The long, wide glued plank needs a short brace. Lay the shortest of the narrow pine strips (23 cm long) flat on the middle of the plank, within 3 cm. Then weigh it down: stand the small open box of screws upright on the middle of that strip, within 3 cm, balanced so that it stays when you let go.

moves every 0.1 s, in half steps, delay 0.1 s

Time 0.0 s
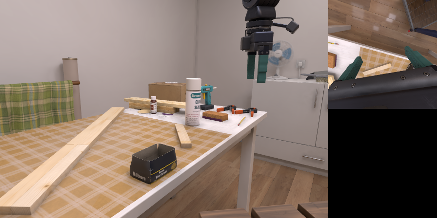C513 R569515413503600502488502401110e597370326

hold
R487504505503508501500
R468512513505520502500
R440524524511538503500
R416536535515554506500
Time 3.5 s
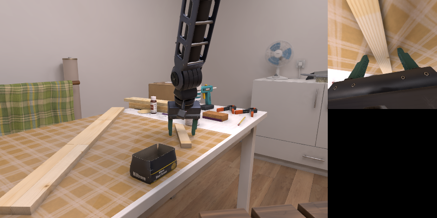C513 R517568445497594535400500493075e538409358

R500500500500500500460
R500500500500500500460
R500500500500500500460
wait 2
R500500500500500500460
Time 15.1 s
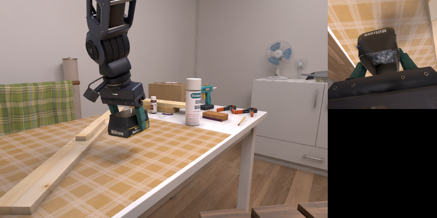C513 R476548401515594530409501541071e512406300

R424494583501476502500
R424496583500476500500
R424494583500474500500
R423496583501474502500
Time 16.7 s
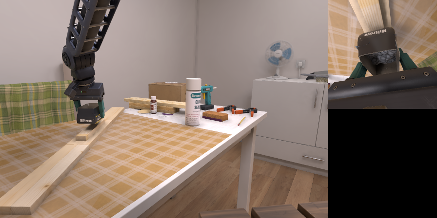C513 R433553448500594534400500500071e503439342

hold
R499508498500498500500
R498518496
R498524496
R499520498
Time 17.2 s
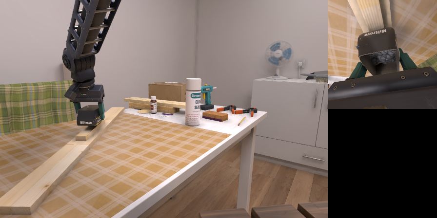C513 R433555448500594533400500499071e502439343

R499518498
R500514500
hold
R500500500
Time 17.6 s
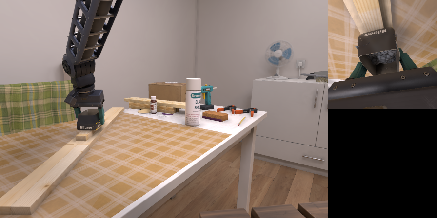C513 R432559448500594534400500499071e501442343

R500498500500498500500
hold
hold
hold
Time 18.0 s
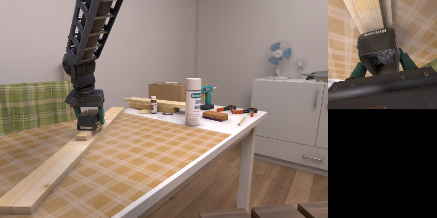C513 R432559448500594534400500498071e502442343

hold
hold
hold
R500502500500500500539
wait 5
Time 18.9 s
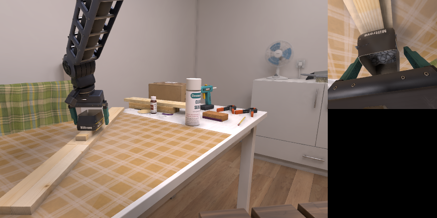C513 R432559448500594533400500498110e502442343

R501492497
R500478491
R500456484
R501438477
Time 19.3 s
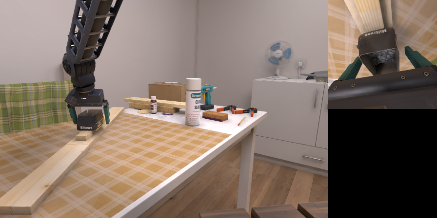C513 R432558447499594534400500498110e502441343

R501424472e511450462
R500416470
R500416470
R501418472
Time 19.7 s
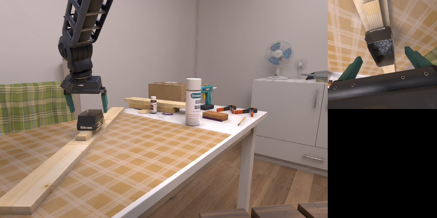C513 R433542441499594534400500498110e505429335

R500428475
R500446479
R501466486
R502484495
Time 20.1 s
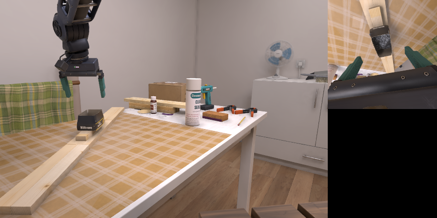C513 R432531437499594534400500498110e507423331

hold
hold
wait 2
R500498500
hold
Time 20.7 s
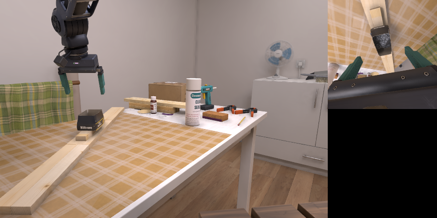C513 R433529437500594533400500498110e508422331

hold
R500500500
hold
hold
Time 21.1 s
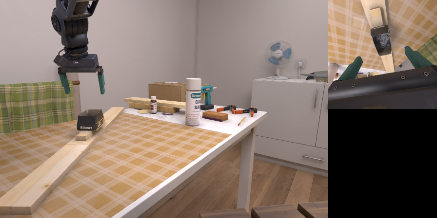C513 R433529436500594533400500498110e508422331

hold
hold
hold
hold
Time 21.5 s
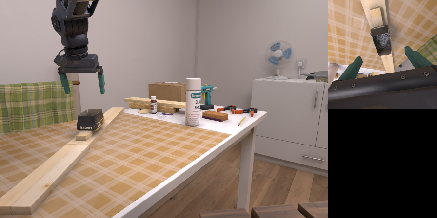C513 R433529437500594533400500498110e508422331

done
